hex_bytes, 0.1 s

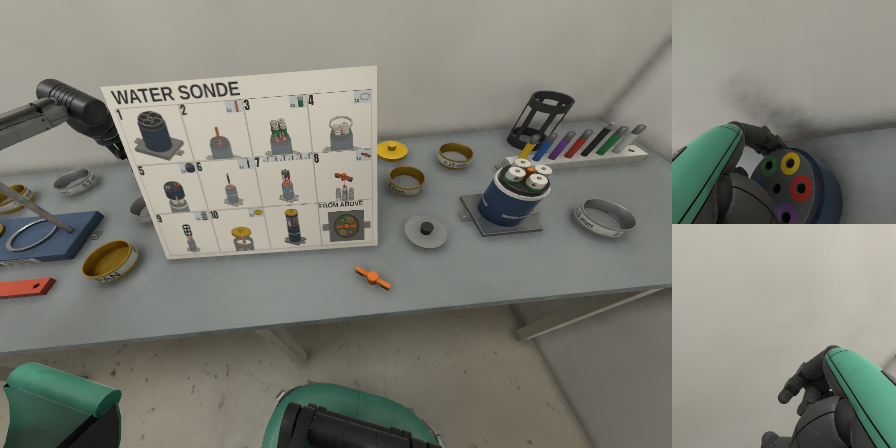R 176 -298 262, 13 82 56, 19 -58 80, 17, tips 15 24 124, 15 70 126, 6 43 74, -10 40 66, -22 39 60. L -508 349 498, 0 100 -1, 58 -1 -81, 91, tips 15 7 124, 24 -96 125, 6 -101 125, -10 -40 66, -21 -39 60. Base. Head 13 38. Camera 387, -4 78 62, 100 5 0

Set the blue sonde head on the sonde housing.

800800800800800800D0F800800800800800800800800800800800800800800800800800800800800800205800800800800800800800811800800800800800800800800800800800800
